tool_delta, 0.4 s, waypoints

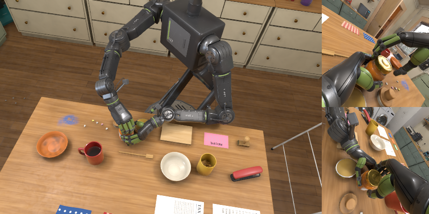R -95 1018 646, 0 100 0, 72 0 -70, 70, tips 15 5 124, 20 91 126, 2 89 126, -13 81 122, -28 83 110. L -96 1068 642, -96 25 14, 14 0 99, 60, tips 13 -12 124, 22 -85 125, 5 -88 125, -11 -89 121, -28 -102 103. Camera 1126, 6 80 60, 100 -7 0

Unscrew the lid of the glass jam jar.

R501499501501501500501t500499501i501498500m502501499r501510499l500508498 L496499500500500500485t502442476i498534493m501520496r501511500l500499500
